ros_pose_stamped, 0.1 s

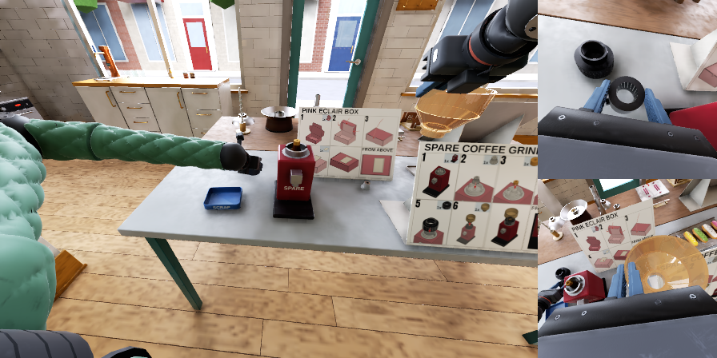R 627 -215 400, 80 3 -60, 3 -100 0, 7. L 750 225 79, 79 -4 -61, -5 -100 0, 59. Camera 146 20 478, 78 18 -60, 22 -98 0
right_pose: {position: {x: 0.6272, y: -0.2146, z: 0.3998}, orientation: {x: -0.895, y: -0.015, z: -0.446, w: 0.008}}
right_gripper: {position: 0.0066}
left_pose: {position: {x: 0.7496, y: 0.2252, z: 0.0788}, orientation: {x: 0.897, y: -0.022, z: 0.441, w: 0.012}}
left_gripper: {position: 0.0585}

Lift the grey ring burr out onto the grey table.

right_pose: {position: {x: 0.6270, y: -0.2147, z: 0.4003}, orientation: {x: -0.895, y: -0.015, z: -0.447, w: 0.008}}
right_gripper: {position: 0.0000}
left_pose: {position: {x: 0.7486, y: 0.2257, z: 0.0432}, orientation: {x: 0.897, y: -0.012, z: 0.441, w: 0.007}}
left_gripper: {position: 0.0486}
